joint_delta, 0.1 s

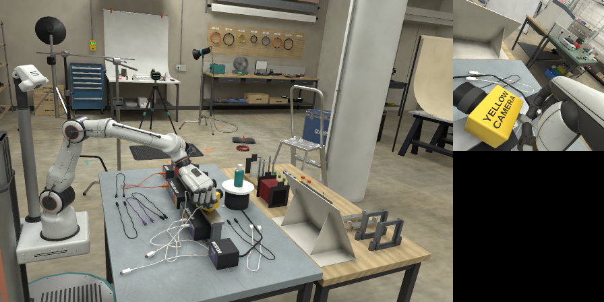R joints 30 14 85 -34 54 22, 631 -362 156, 6 1 -100, 55 -83 3, 2, tips 25 49 155, 26 81 157, 9 64 89, -14 61 80, -31 60 73. Torso joints 309. Base. Camera 190 -1573 836, 38 87 -31, 92 -38 8

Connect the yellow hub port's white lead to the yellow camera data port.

R498502497498502502498t504526486i505475484m500500500r500500500l501500500 B500500500
